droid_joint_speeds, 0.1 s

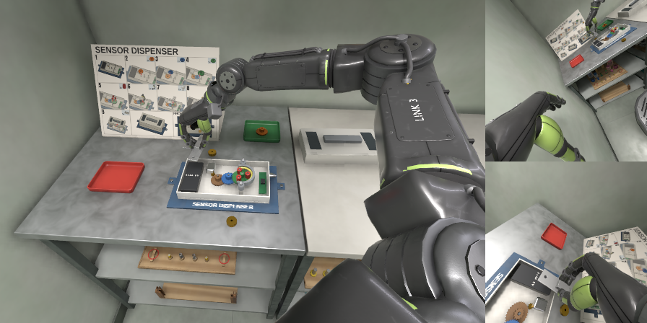R joints 106 53 -117 89 109 -40 -15, 560 -238 915, 1 0 -100, 73 68 0, 11, tips 15 34 124, 24 60 125, 6 60 125, -10 43 56, -22 41 51. L joints -18 69 70 122 107 -106 -7, 268 414 1075, 0 0 -100, -85 53 0, 96, tips 15 12 123, 21 -106 124, 4 -106 125, -13 -107 122, -28 -104 102. Torso joints 369. Base. Head -36 45. Camera 87 -47 1340, 57 -41 -71, -59 -81 0

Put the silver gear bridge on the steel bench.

[-0.13, -0.73, 0.02, -0.89, 0.34, -0.04, 0.01, 1.00, 0.000, 0.000, 0.000, 0.000, 0.000, 0.000, 0.000, 0.000, 0.000, 0.000, 0.000, 0.000, 0.000, 0.000, 0.000, 0.00, 0.00, 0.00, 0.00, 0.00, 0.00, 0.00, 0.00, 0.000, 0.000, 0.000, 0.000, 0.000, 0.000, 0.000, 0.000, 0.000, 0.000, 0.000, 0.000, 0.000, 0.000, 0.000, 0.001, 0.000, 0.000, 0.00, 0.00, 0.00]
